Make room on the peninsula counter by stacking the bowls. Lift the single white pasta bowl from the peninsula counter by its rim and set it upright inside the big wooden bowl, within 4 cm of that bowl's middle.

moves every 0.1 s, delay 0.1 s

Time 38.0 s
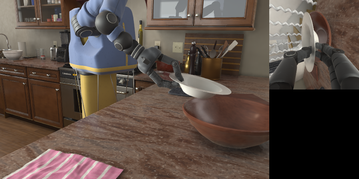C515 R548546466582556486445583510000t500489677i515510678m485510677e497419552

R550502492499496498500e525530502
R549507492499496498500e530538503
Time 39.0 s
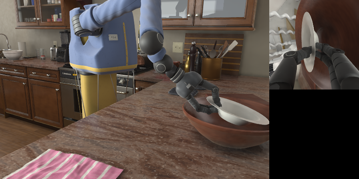C515 R580573461577563492437578506000t500489677i515510678m485510678e518451555

R500517502500500508500
R499513501500500509500
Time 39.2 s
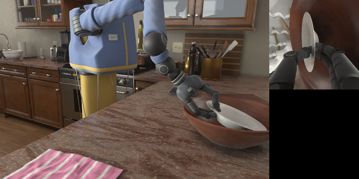C515 R580577461573568493432573506000t500489677i515510678m485510678e522456558

R497511501501501510500
R498510501501501511500
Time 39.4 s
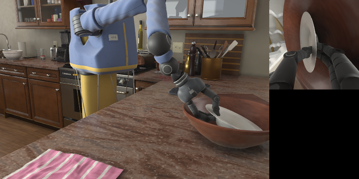C515 R580580461567574493426567507000t500490676i515510678m485510678e524457559

R499511501501500513500
R501511501501500514500
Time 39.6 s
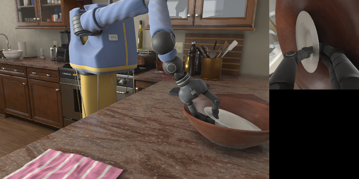C515 R579583461560580494420560508000t500490676i515510678m485510678e525459561

R501510502501500513500
R501507502500500509500
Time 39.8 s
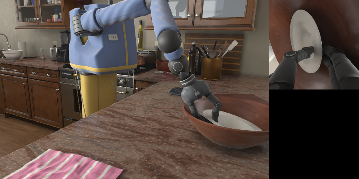C515 R580586461552586495415552508000t500491675i515510678m485510678e527462562

R500504500500501506500
R499502501t500526485i500479490m500480491
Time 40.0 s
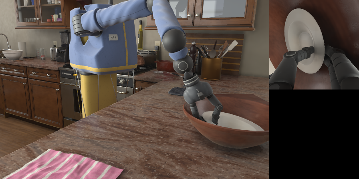C515 R579588461547588495413548508000t500492675i515510678m485511678e528463563

R500499502500500501500
hold
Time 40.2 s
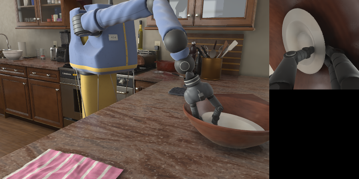C515 R579588461547588495412547509000t500492675i515510678m485511678e528463563

R500498502500500501500
hold
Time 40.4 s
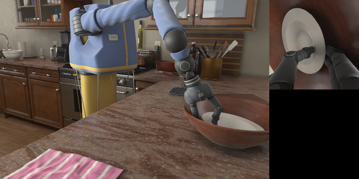C515 R579588461546589495412547509000t500492675i515510678m485511678e528463563

R500498502500500501500
hold
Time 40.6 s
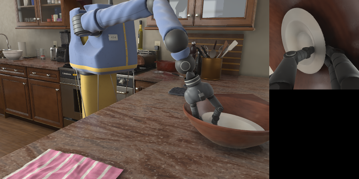C515 R579588461546589495412546509000t500492675i515510678m485511678e528464563

Rt500525485m500479490
R500498501500500501500t500519490i500484493m500484493
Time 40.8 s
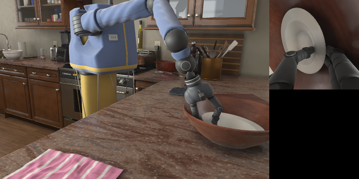C515 R579588461546589495412546509000t500492675i515510678m485510678e528464563

R501498501500500503500t500507497i500494498m500494498
R503498501500500505500t500499500i500501500m500501500
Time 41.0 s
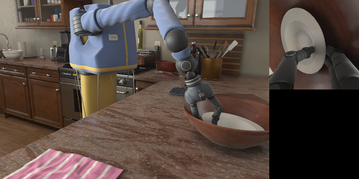C515 R579588461544590495411544509000t500491675i515511678m485511678e528464563

R505498502501500508500t500498500i500502500m500502500
R505498501501500512500t500497500i500503500m500503500
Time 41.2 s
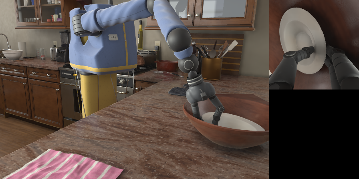C515 R580588461540592496409540509001t500490675i515513679m485513679e528465563

R503499501501500513500t500496500i500503500m500503500
R502499501501500513500t500486500i500511499m500512499
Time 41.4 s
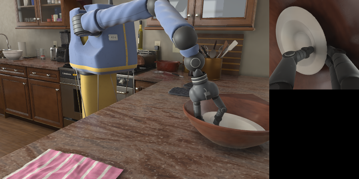C515 R581588461531595497405531509006t500487675i515516679m485515679e528467563

R498499502501500513500t500480501i500515499m500516499
R495498502501500512500i500515499m500516499
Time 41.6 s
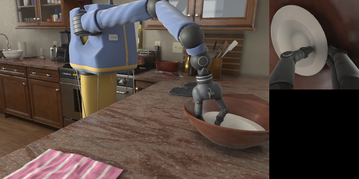C515 R580589461522598498403522510024t500477676i515523678m485523678e528469562

R492496503501500509500t500494501i500510499m500511499
R490493503501500507500t500501500m500506499
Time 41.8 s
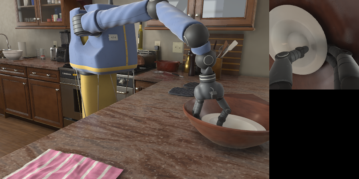C515 R579589461515599498402515510040t500469676i515530678m485531678e528470561

R489491503500500505500i500503499m500503499
R489490503500500503500m500501500
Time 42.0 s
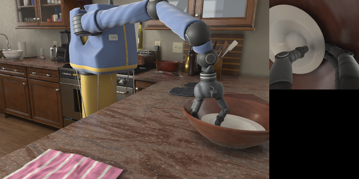C515 R577587461512599499401512510039t500471676i515532677m485533677e528469561

R490488503i500501500m500499501
R491486502i500499500m500498501
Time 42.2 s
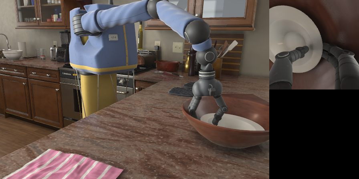C515 R574585461511599499401511510039t500471676i515532677m485533677e528467562

R491484503i500498501m500496501e495492494
R490481503i500497501m500495500
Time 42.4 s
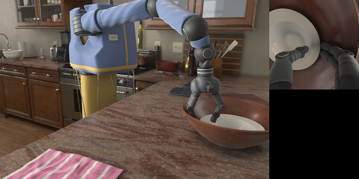C515 R572582462510599499401511510038t500471676i515531677m485531678e528465563

R488473503500500496500i500496501m500496500
R488466504499500491500
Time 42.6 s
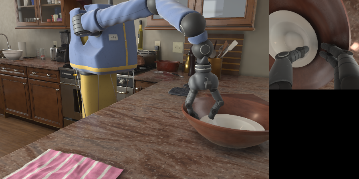C515 R570577462513599499401513510035t500471676i515530678m485529678e528460565

R490463503498500486500
R492464503498500483500
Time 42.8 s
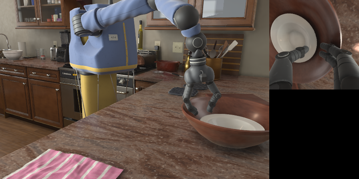C515 R568570462523597497403523510034t500471676i515528678m485528678e528454568

R492468503499500482500
R492470502499500482500e486475493
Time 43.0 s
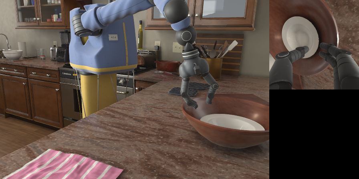C515 R567563462535594496407535509034t500471676i515527678m485528678e527448569

R489470502498500482500
R486468503498500482500
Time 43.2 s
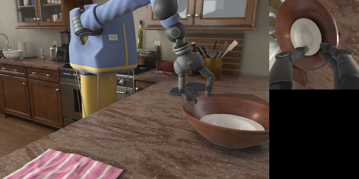C515 R565557462547588495412548509034t500471676i515527678m485528678e524442569

R484471504498500483500
R485475504499500485500e476477482
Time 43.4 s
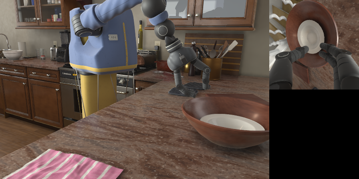C515 R562550463558581493419558508034t500471676i515527678m485528678e521436568

R489483503500500490500e475479480
R493488502500499494500e481486484
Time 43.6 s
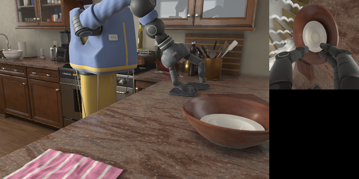C515 R559546463565576493424565508034t500471676i515527678m485528678e516431565

R497494502e490496489
hold
